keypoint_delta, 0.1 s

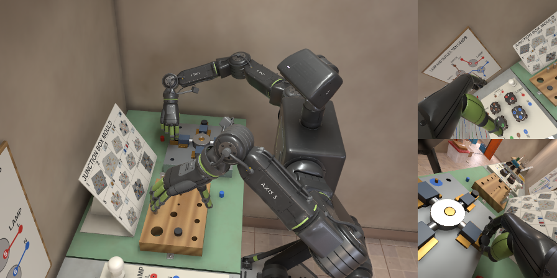R -112 1085 1349, -1 100 0, 4 0 -100, 21, tips 15 29 124, 24 65 125, 6 65 125, -10 40 65, -22 39 59. L -38 702 631, 0 100 0, 100 0 -9, 96, tips 15 12 123, 21 -106 124, 4 -106 125, -13 -107 122, -28 -104 102. Base. Camera 1173, 2 63 77, 100 -3 0

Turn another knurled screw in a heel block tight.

R500500499501500485498501518t503531487i498484494m499484492r500500497l501501497 L500500500500500501500500501 B500500500
